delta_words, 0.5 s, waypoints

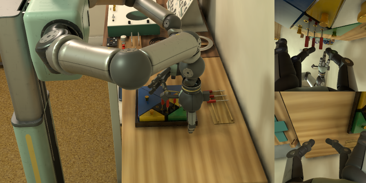R 136 882 1137, 0 100 9, 0 -9 100, 30, tips 0 -25 145, 23 102 130, 0 23 146, -23 103 129. L 104 922 1390, -11 49 -87, 99 7 -8, 28, tips 0 24 145, 23 -92 138, 0 -21 147, -23 -96 135. Camera 1036, -2 55 84, 100 4 0

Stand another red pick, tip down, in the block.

R right 0 open 1t500500500i500499500m500501500r500500500 L right 30 up 41 away 14 tipaway 14 cw 8 tipright 21 open 2t500500500i500490492m500499500r500494495
